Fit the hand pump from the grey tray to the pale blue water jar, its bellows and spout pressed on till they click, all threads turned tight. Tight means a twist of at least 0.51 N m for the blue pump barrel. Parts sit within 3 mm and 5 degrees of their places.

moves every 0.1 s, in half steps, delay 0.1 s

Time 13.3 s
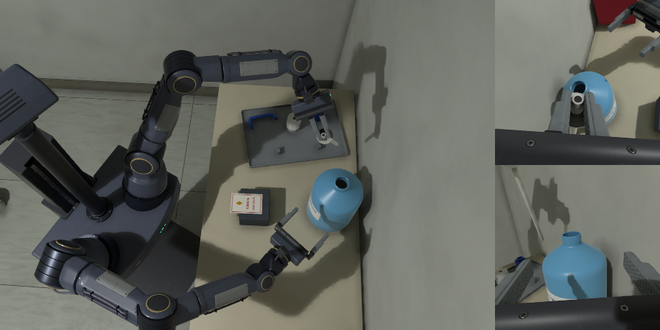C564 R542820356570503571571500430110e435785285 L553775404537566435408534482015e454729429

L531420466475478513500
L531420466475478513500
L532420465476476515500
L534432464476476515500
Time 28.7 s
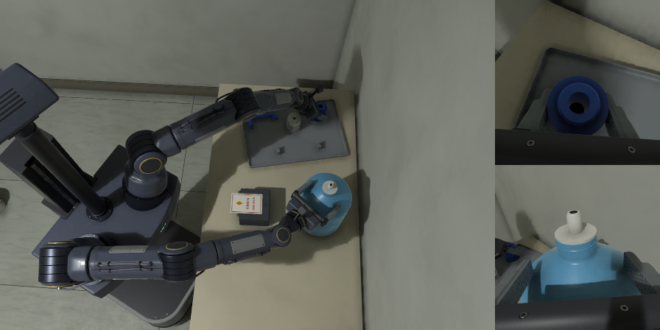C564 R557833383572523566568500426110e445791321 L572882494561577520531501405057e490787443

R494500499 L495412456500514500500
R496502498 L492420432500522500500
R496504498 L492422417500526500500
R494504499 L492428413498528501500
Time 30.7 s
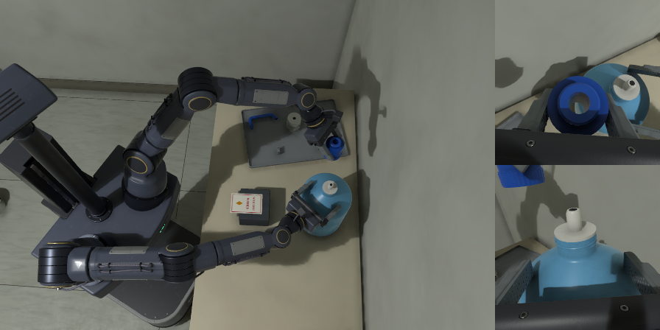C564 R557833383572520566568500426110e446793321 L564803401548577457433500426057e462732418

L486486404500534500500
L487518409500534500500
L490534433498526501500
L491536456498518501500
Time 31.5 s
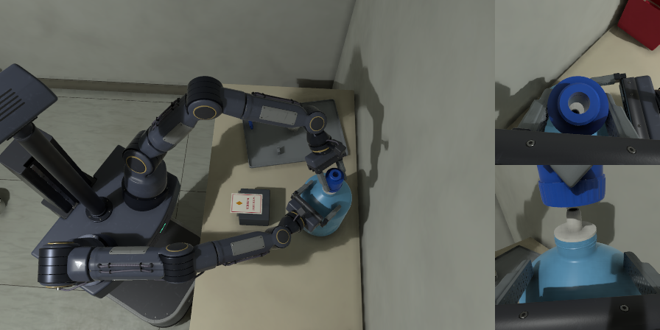C564 R557833383572520566568500426110e446793321 L561809382535577446416500445057e467736414

hold
hold
L500498500
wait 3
L497512502
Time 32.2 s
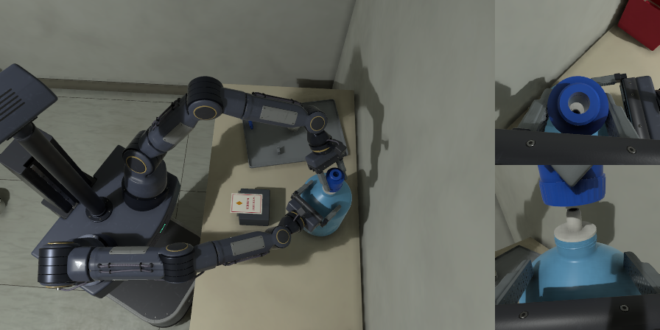C564 R557833383572520566568500426110e446793321 L562809382535577446416500445057e468736414

L498526504
L497534502
L496532500
L497526499
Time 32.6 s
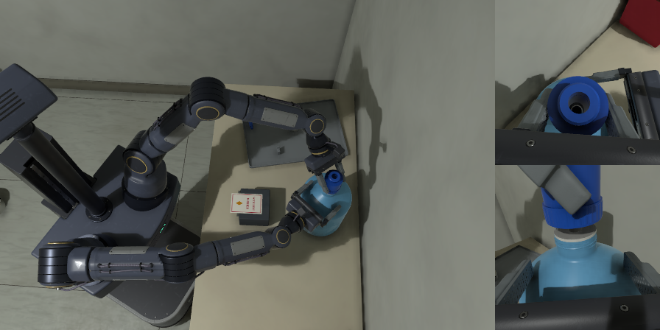C564 R557833383572520566568500426110e446793321 L561816382535577446416500445057e469738414

L498520501
L497516499
L497512499
L497506499
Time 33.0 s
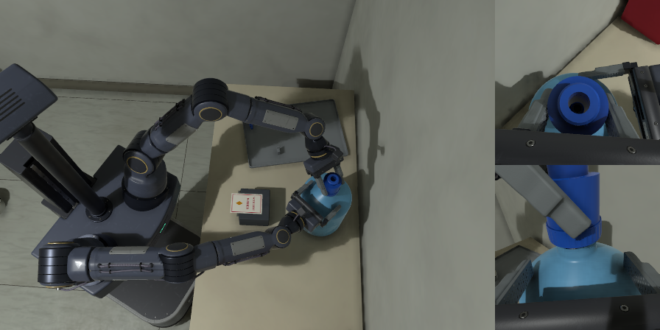C564 R557833383572520566568500426110e446793321 L562820383535576446417500445057e471739415

hold
L497500499
hold
L497500499502500499517
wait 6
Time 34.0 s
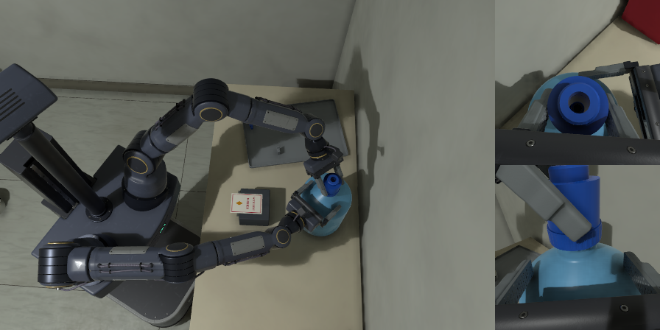C564 R557833383572520566568500426110e446793321 L561820383536577447417500445073e471739414

hold
L499498498501500502500
L498498501513500509500
L497498502524500515500
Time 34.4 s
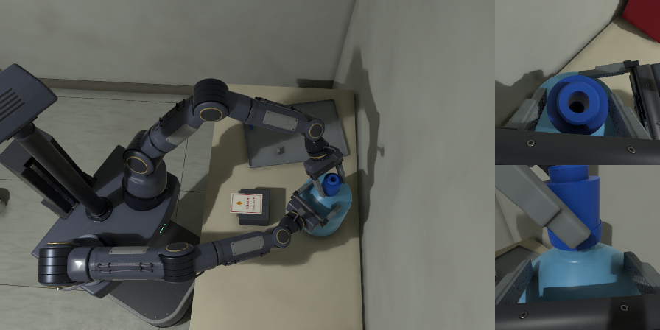C564 R557833383572520566568500426110e445793321 L561821383534578448417500445074e471739412

L495496503529500519500
L495496503532500520500
L493496504532500520500
L493496504531500518500
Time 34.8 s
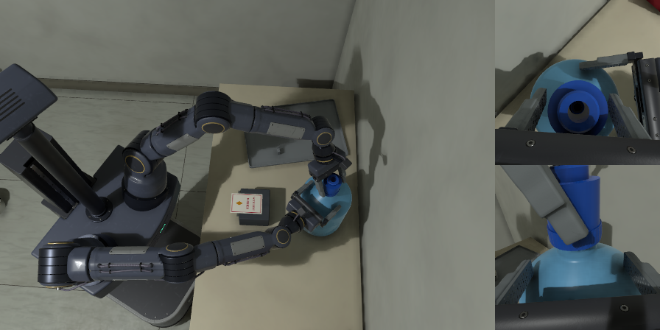C564 R557833383572520566568500426110e446793321 L561820383522592467416500445074e474742402

L496496505531500518500
L496494505532500520500
L494494506530500521500
L493494504528500518500
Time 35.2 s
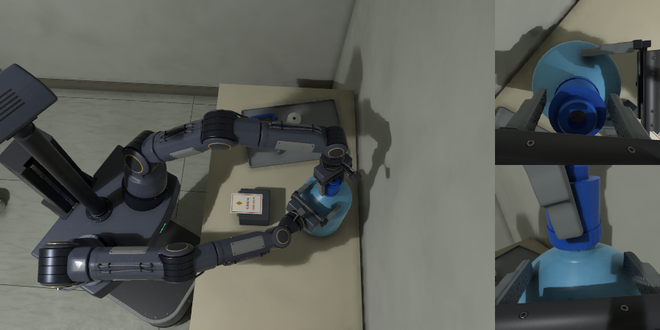C564 R557833383572520566568500426110e446793321 L560819385505600492416500445074e479750393

L495496503516500511500
L496498500505500504500
hold
L497500499500500500460
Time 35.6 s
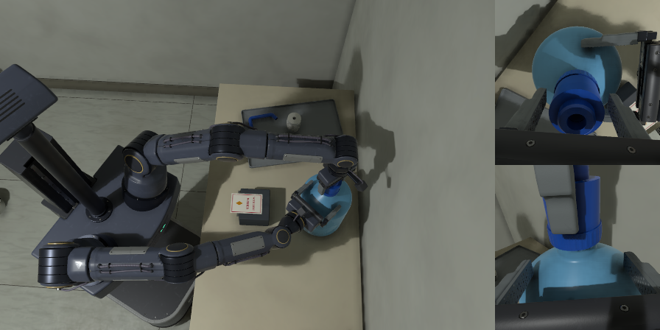C564 R557833383572520566568500426110e446793321 L560819385500600500416500445074e481754391

L499498498500500500460
L500498500500500500460
L497498499500500500460
L497500499500500500460
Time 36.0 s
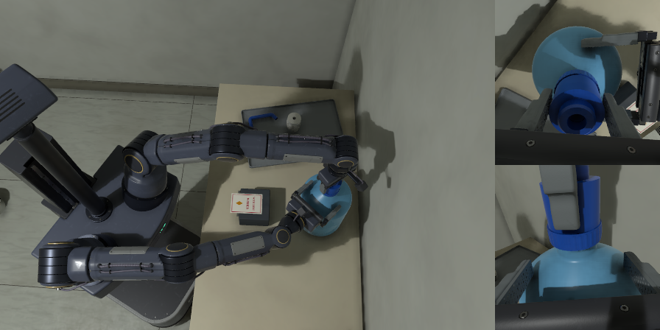C564 R557833383572520566568500426110e445793321 L560819385500600500416500445055e482754391

L497500499500500500490
L497500499500500500490
L497500499500500500490
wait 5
L497502499
L497504499500508500500
L497504499500542500500
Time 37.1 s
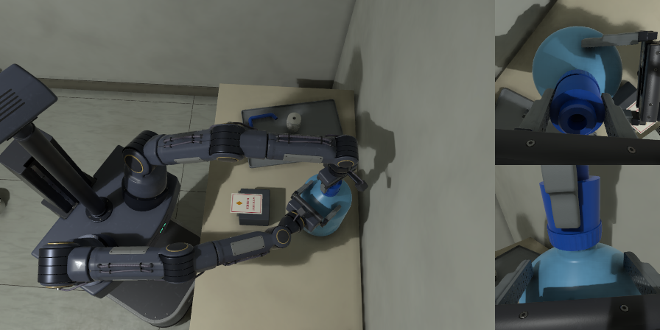C564 R557833383572520566568500426110e446793321 L560819385500600500415500447055e482754391

L497504499502580499500
L497504499502600499500
L497504499502602499500
L497504499502600499500
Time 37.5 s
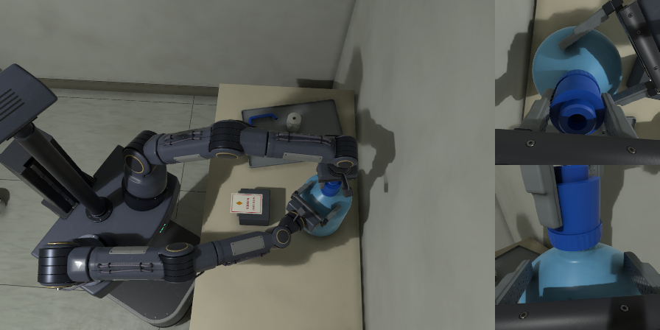C564 R557833383572520566568500426110e446793321 L559819385500600500402500521055e482753393

L497504499502602499500
L497504499502604499500
L498504501502604499500
L500504500502604499500
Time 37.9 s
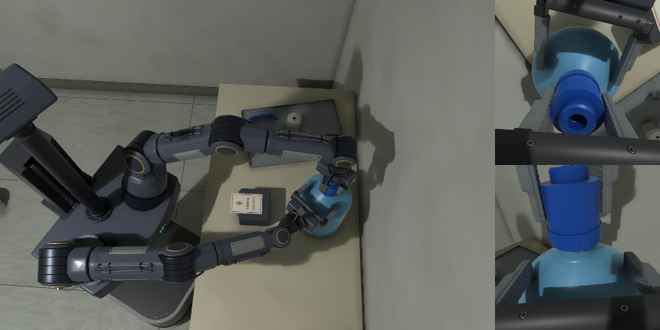C564 R557833383572520566568500426110e446793321 L559819385500600500445500584055e482753396

L500504500502602499500
L499504498501600497500
L499504498501602497500e500500504
L499504498501602497500
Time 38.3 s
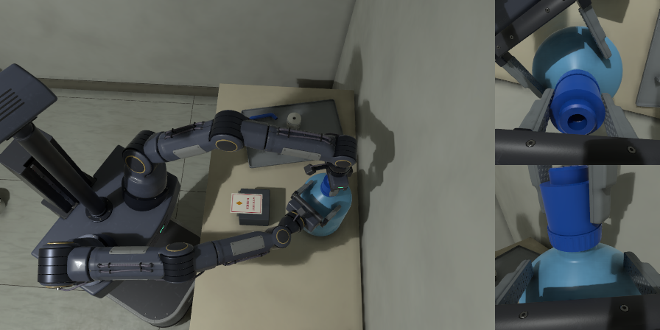C564 R557833383572520566568500426110e445794321 L559819386500600500509500600055e482753399

L499504498501604497500
L501504497501602497500
L501504497501602497500
L501504497501604497500
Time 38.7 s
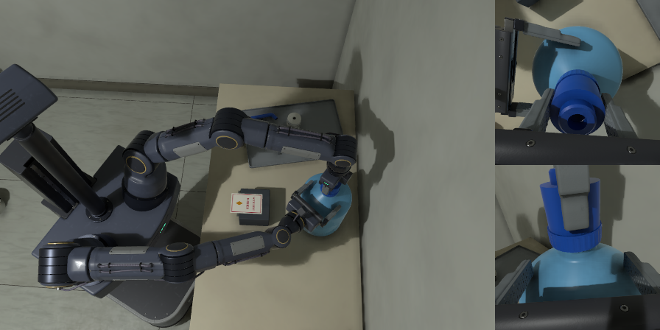C564 R557833383572520566568500426110e445794321 L559819386500600500582500558055e483753402

L500504496501604497500
L500504496501604497500
L500504496501604497500
L500504496501604497500
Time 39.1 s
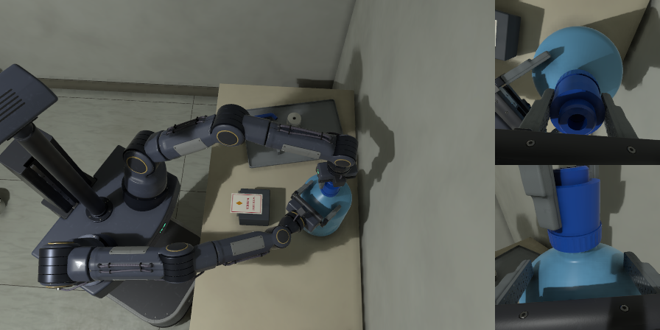C564 R557833383572520566568500426110e445793321 L560819386500600500599500485055e484754404

L498504497499604498500
L498504497499604498500
L497504495499602498500
L497504495499604498500
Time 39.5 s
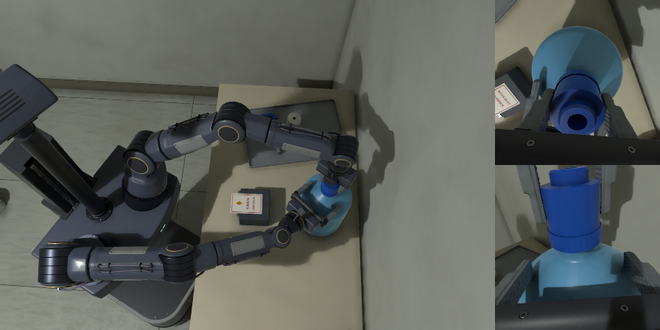C564 R557833383572520566568500426110e445793321 L560819386500600500567500426055e484755407

L497504495499596498500
L497504495499562498500
hold
L496504498499504498500
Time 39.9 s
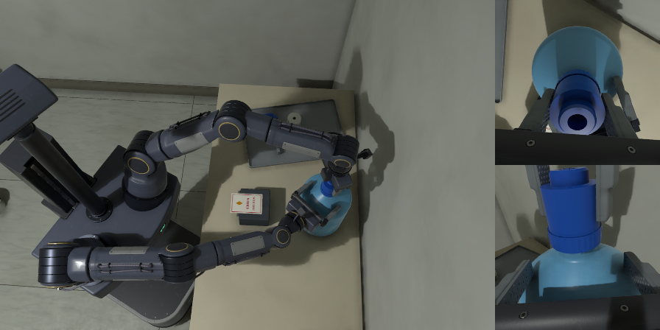C564 R557833383572520566568500426110e445793321 L560819386500600500528500404055e485756408

hold
L497498499500500500500
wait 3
L497498499500500500513
hold
hold
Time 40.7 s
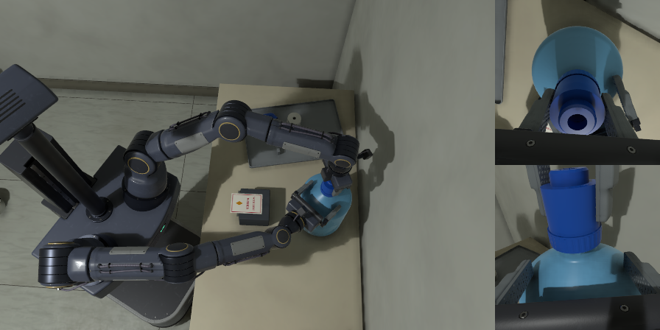C564 R557833383572520566568500426110e445793321 L560819386500600500527500404057e485756408

hold
L497498499500496500500
L496500498499464498500
L495502496499422498500
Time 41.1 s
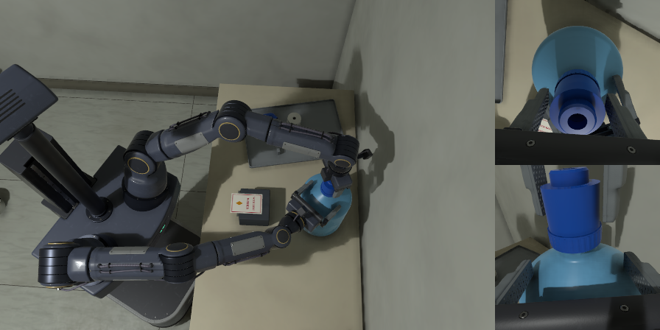C564 R557833383572520566568500426110e445793321 L560819386500600500532500405068e485755408

L496502498499400498500
L499500498500394500500
L497500499500392500500
L497500499500392500500
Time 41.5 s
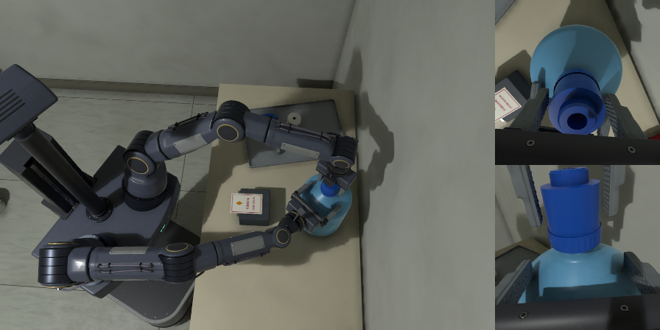C564 R557833383572520566568500426110e445793321 L560820385501600500593499463068e484754406

L498498501500394500500
L497498499500394500500
L497498499499392498500
L497498499499392498500
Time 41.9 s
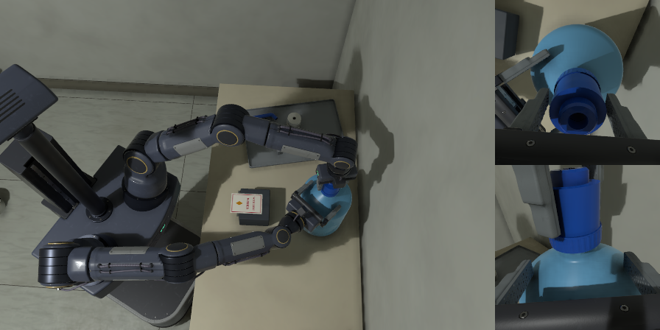C564 R557833383572520566568500426110e445793321 L560820385501600501594499534068e483753403

L497498499498394501500
L497500499498394501500
L497498499499392498500
L497498499500392500500
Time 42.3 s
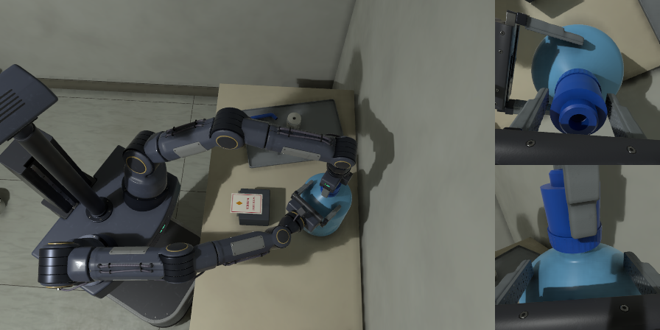C564 R557833383572520566568500426110e445793321 L560820385501600500540499592068e482753400

L498498501500392500500
L499500498500394500500
L497500499499394498500
L497498499499390498500
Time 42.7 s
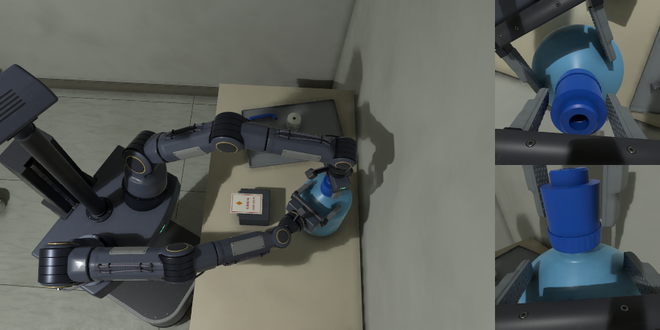C564 R557833383572520566568500426110e445793321 L560820385500600501450499587068e482753397

L497496499497392499500
L497498499498396501460
L498500501500432500460
L497500499500474500460
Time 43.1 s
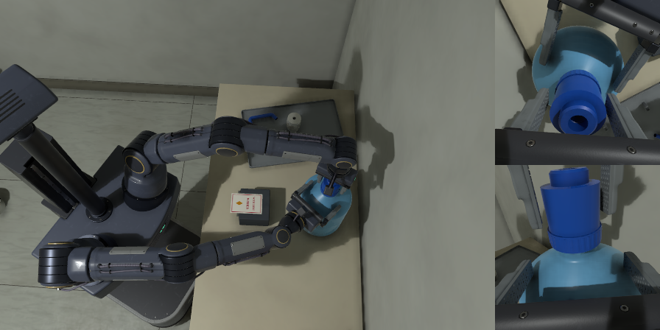C564 R557833383572520566568500426110e445793321 L560820385500600500406500534068e482754394

L496498500500496500500
L497498499
L497498499500502500460
L497498499500504500490
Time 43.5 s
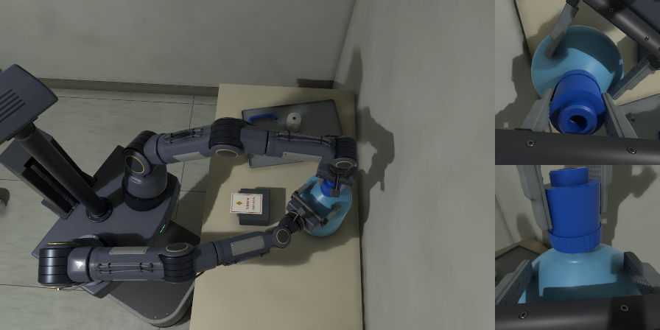C564 R557833383572520566568500426110e445793321 L560820385500600500405500532054e482753394

L497498499500534500490
L497500499500576500490
L499500498502598499500
L499500498502602499500
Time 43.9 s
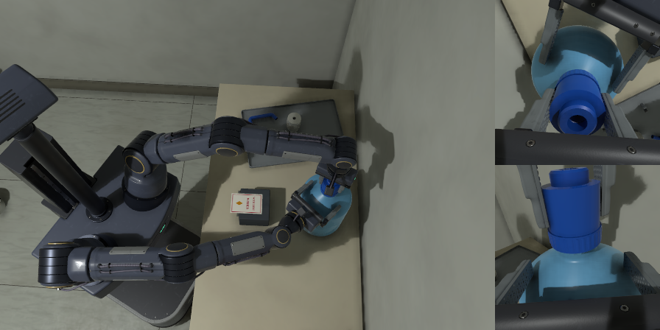C564 R558833383572520566568500426110e445793321 L559820386500600500424500565054e482753396

L499500498502600499500
L499500498502602499500
L499500498502602499500
L499498498502600499500
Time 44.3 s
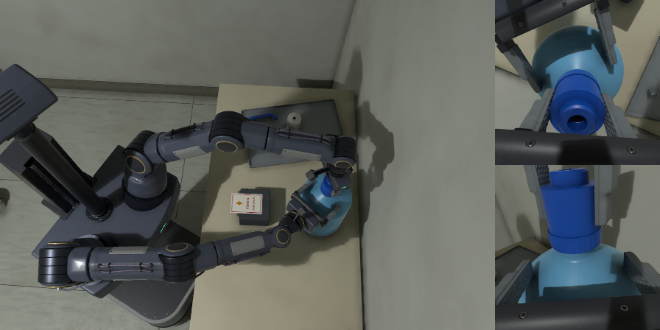C564 R558833383572520566568500426110e445793321 L559820386500600500499500600054e482753399

L499498498502604499500
L499498498502600499500
L500498496502600499500
L500498496502602499500
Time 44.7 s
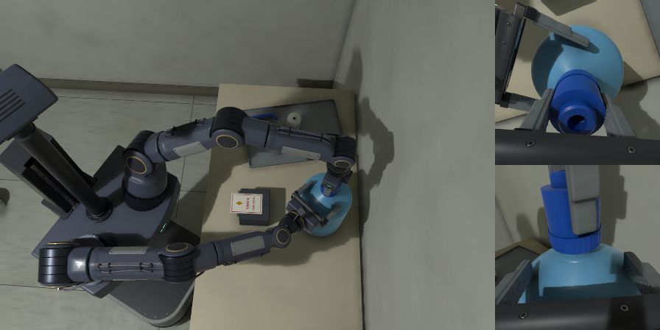C564 R558833383572520566567500426110e445793321 L560820386500600500570500571054e483753402

L498498497501602497500
L498498497501600497500
L500498496501600497500
L498498497501600497500
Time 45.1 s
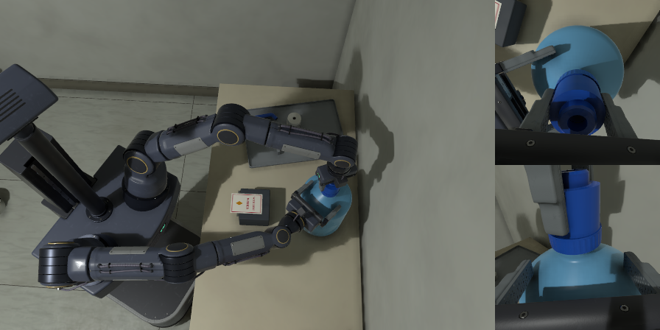C564 R558833383572520566567500426110e445793321 L560820386500600500600500502054e484754405

L497498495501600497500
L497498495501602497500
L497498495501604497500
L497498495501600497500
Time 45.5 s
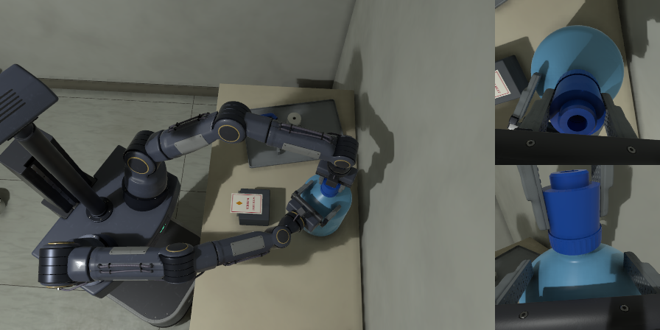C564 R557833383572520566567500426110e445793320 L560820386499600500580500440054e485755408

L497498495499568498500
L497498495499526498500
hold
hold
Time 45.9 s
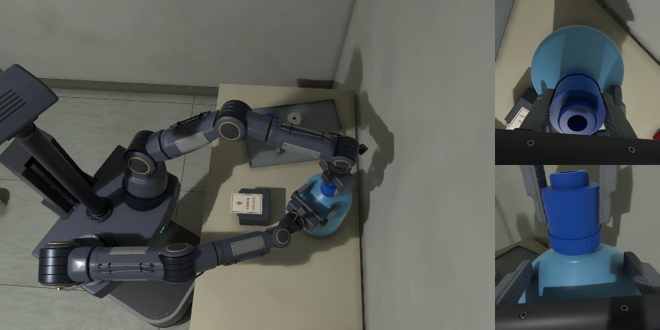C564 R558833383572520566567500426110e445793320 L560820386499600500549500413054e485756408

L497498499500500500500
hold
hold
hold
L497498499
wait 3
L497498499500500500514
hold
hold
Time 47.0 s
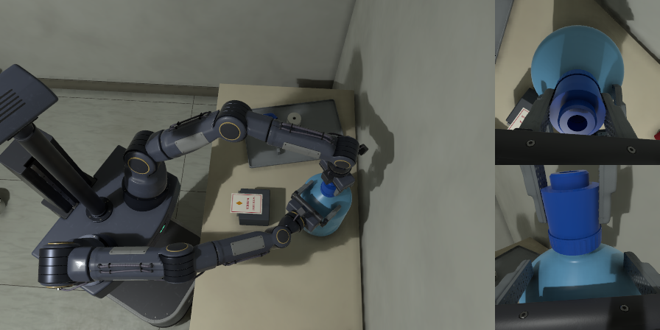C564 R558833383572520566567500426110e445793321 L560820386499600500549500413055e485756408

hold
L497498499499494498500
L497498499499460498500
L496498498499420498500
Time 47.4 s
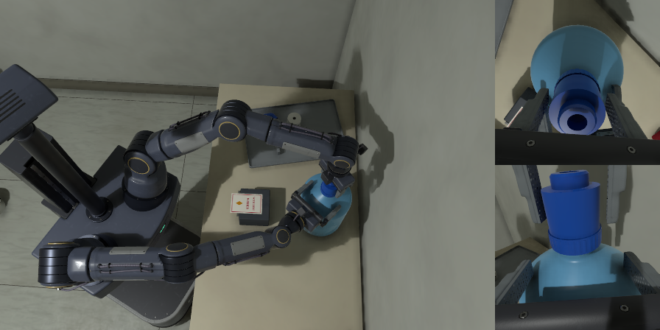C564 R558833383572520566567500426110e445793321 L560820386500600500567500426068e485755408

L497498495499402498500
L498498497500400500500
L497500499500398500500
L497500499500398500500
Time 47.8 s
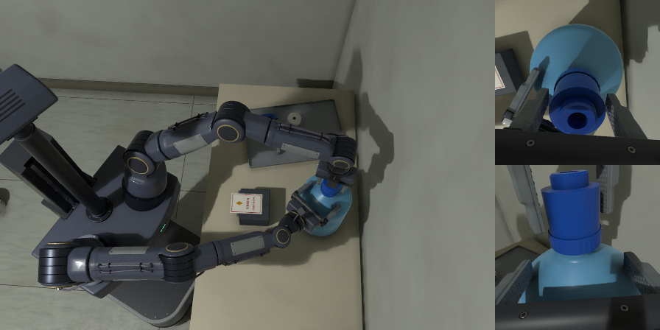C564 R558833383572520566567500426110e445793321 L560821385501600500600499493068e484754406

L498498501500398500500
L497498499500400500500
L497498499500398500500
L498498501499398498500
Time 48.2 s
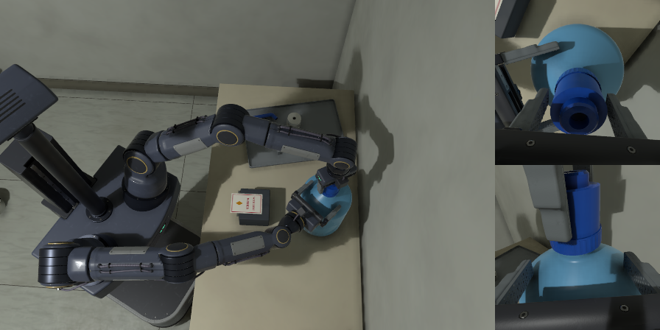C564 R558833383572520566567500426110e445793321 L560820385501600501582499558068e483753403

L497498499499400498500
L497498499498400501500
L497498499498402501500
L497498499500400500500
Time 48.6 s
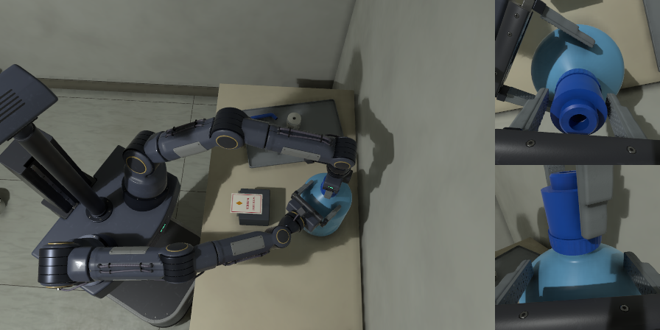C564 R558833383572520566567500426110e445793321 L560820385500600500519500598068e483753400

L497498499500398500500
L497500499500400500500
L497498499499398498500
L497498499499400498500
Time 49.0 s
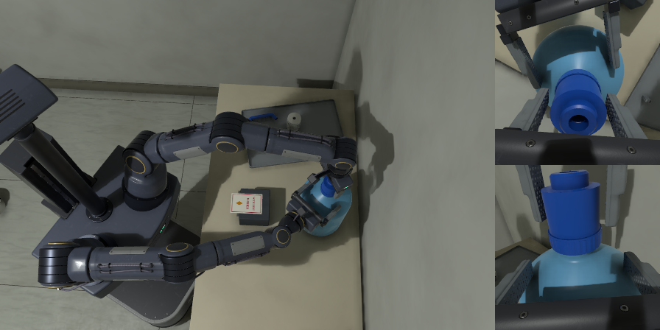C564 R558833383572520566567500426110e445793321 L560820385500600501437500578068e482753397

L497498499500398500500
L497500499500402500460
L499498498499440498460
L497498499499480498460
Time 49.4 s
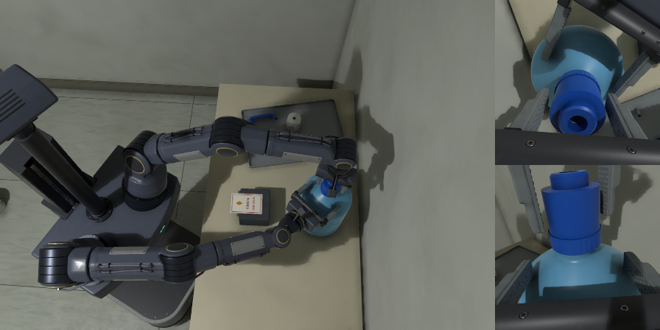C564 R558833383572520566567500426110e445793321 L560821385500600501406500533068e482753395

hold
L498498501500500500460
L498498501500502500490
L498498501500506500490
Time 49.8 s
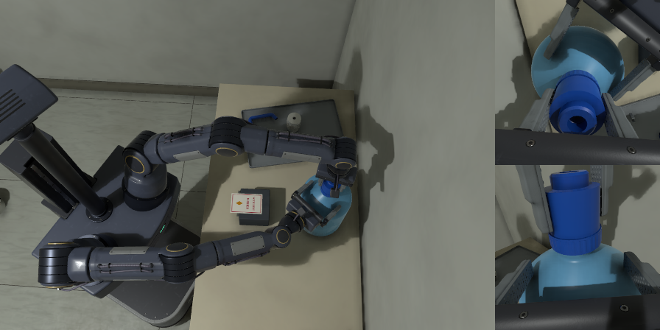C564 R558833383572520566567500426110e445793321 L560820385500600500405500532055e482753395

L498498501500540500490
L498498501500582500500
L498498501501602502500
L498498501503606501500
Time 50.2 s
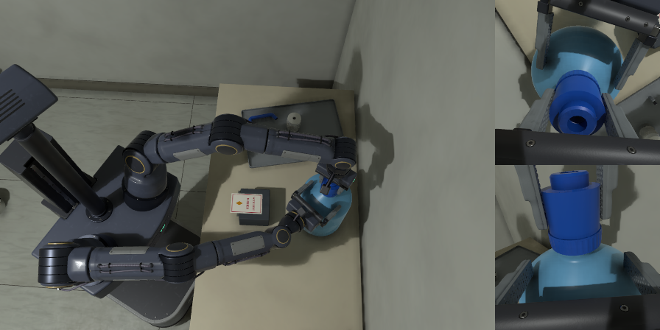C564 R558833383572520566567500426110e446794321 L559821385500600500441500581055e482753397

L500500500503608501500
L499500498503606501500
L499500498502606499500
L499500498502606499500
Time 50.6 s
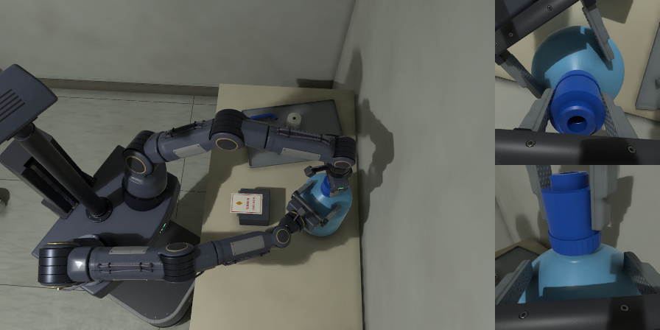C564 R558833383573520566567500426110e446794321 L559821386500600499516500599055e483753401

L501500497503606498500
L501500497503608498500
L500500496503606498500
L500500496503608498500
